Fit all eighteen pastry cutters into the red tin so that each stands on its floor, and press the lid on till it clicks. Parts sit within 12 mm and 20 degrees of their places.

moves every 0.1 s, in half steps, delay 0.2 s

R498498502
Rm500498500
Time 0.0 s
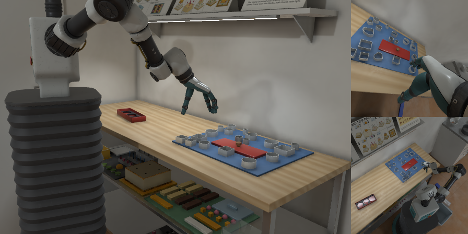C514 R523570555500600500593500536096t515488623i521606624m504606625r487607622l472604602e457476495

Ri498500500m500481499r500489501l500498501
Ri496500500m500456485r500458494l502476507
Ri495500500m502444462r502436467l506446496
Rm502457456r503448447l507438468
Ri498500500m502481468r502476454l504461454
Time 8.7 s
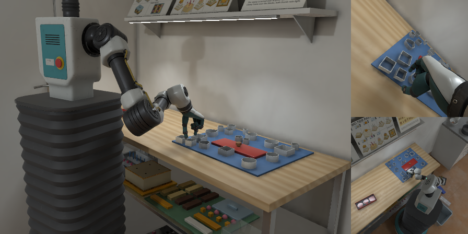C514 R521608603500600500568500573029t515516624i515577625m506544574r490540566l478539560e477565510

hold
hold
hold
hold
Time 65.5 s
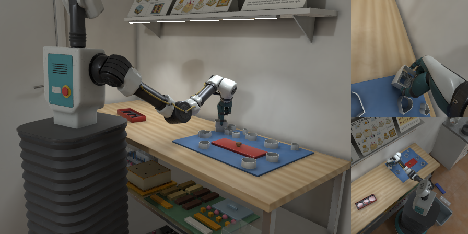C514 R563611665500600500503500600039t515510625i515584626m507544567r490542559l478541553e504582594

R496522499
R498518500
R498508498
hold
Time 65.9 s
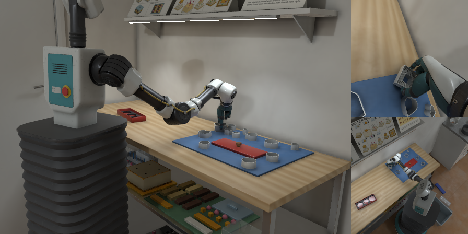C514 R563616665500600500503500600039t515510625i515584626m507544567r490542559l478541553e503583594

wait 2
Rt500504500i500496500
Rt500501500i500499500
Rt500499500i500501500
Rt500497500i500503500
Rt500496500i500503500
Rt500497500
R496492499t500498500i500501500m500500503r500500502l500500502
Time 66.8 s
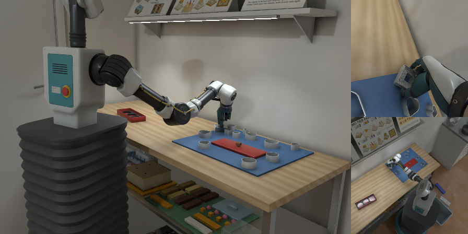C514 R563617665500600500503500600042t515508625i515587626m507544567r490542559l478541553e503583594

R496476499t500498500m500500505r500500503
R502458500500502500500t500504500i500496500m500500507r500499507l501498506
R529450509500516500500t500504500
R556458516500532500500r500499504
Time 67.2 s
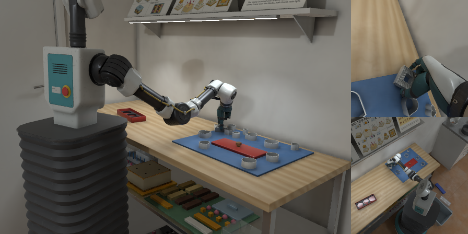C514 R563613665500600500504500600044t515506625i515587626m507544571r490541562l478540556e503582594

R568486520500540500500t500503500i500496500l500500501
R566510519500538498500t500503500i500496500
R540512513500524498500t500503500
R513502504t500504500i500496500m500500499r500500499l500501499
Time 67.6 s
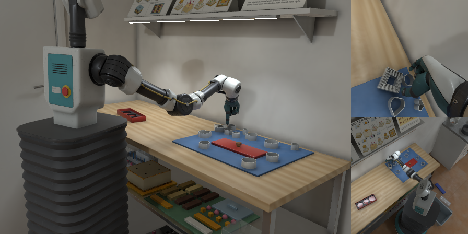C514 R576610669499600500528500596037t515511625i515582626m507544574r490540566l479539560e506571602

Rt500501500i500499500m499500500r500500499l501500500
Rt500503500i500496500l501500499
Rt500499500i500501500r500500501l500500501
R496502499m500500501
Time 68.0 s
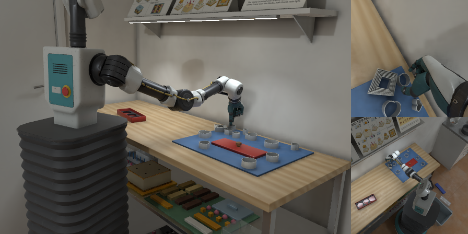C514 R578611670500600500532500595032t515514625i515579626m506544574r490540566l479539559e506570603

R496512499t500499500
R496520499
R496526499
R496520499500502498500t500505500i500495500
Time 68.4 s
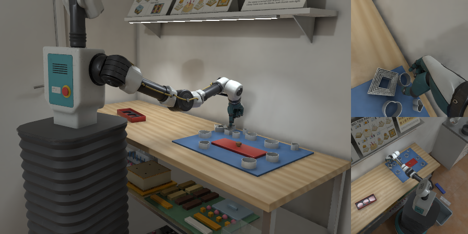C514 R578614670500600500532500595033t515513625i515580626m506544574r490540567l478539560e506570603

hold
Rt500505500i500495500
R496494497t500505500i500496500
Rt500503499i500495499m500500499r500500499l501500499
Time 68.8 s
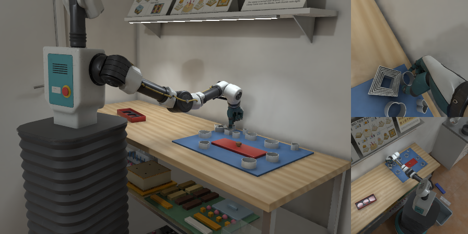C514 R578617670500600500532500595027t515518625i515576626m506544574r490540567l478539560e505571603

Rt500505499i500493499m500500497r500500497l501500497
R496488499
R496476499t500506499m500500497r500500497
R496464499i501494499m500500497r500500497l500500498
